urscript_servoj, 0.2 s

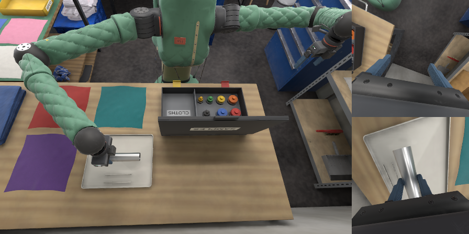R joints 103 64 -96 103 95 -92 -45, 762 -428 94, 4 -1 -100, -99 11 -4, 37. L joints -38 88 70 127 109 -116 45, 458 528 234, 0 0 -100, -9 100 0, 100. Torso joints 440. Base. Camera 938 -198 825, -41 9 -91, 13 99 4
servoj([1.7951, 1.1125, -1.6759, 1.7929, 1.6518, -1.6095, -0.7850]) # right
rq_move(170) # right
servoj([-0.6672, 1.5319, 1.2299, 2.2201, 1.9049, -2.0235, 0.7866]) # left
rq_move(23) # left
set_torso([0.440])
set_base([0.000, 0.000, 0.0000])

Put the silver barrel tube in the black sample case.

servoj([1.8161, 1.1837, -1.6705, 1.9292, 1.6569, -1.6114, -0.7228]) # right
rq_move(188) # right
servoj([-0.6675, 1.5330, 1.2296, 2.2192, 1.9046, -2.0233, 0.7865]) # left
set_base([0.000, 0.000, -0.0001])
